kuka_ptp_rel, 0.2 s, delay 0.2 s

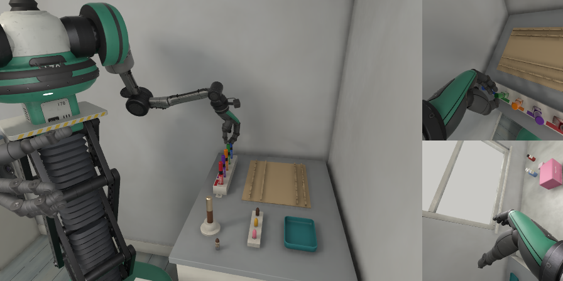R joints 0 0 4 121 36 -40 80, 535 -149 435, 59 79 17, 79 -53 -31, 96, tips 15 -12 123, 21 106 124, 4 106 125, -13 107 122, -28 104 102. L joints -17 18 38 108 8 -92 55, 256 537 137, -2 -27 -96, -9 -96 27, 15, tips 16 -33 123, 23 -62 125, 6 -63 125, -10 -40 65, -21 -39 58. Torso joints 445. Base. Camera 931 -231 610, -65 64 -42, 71 70 -4

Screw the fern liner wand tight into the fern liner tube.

R: PTP_REL {A1 0.07, A2 0.04, A3 0.02, A4 -0.12, A5 0.06, A6 0.02, A7 -0.01}
L: PTP_REL {A1 0.09, A2 -0.10, A3 -0.24, A4 -0.50, A5 -0.21, A6 0.50, A7 0.11}
L: GRIP(21.6)
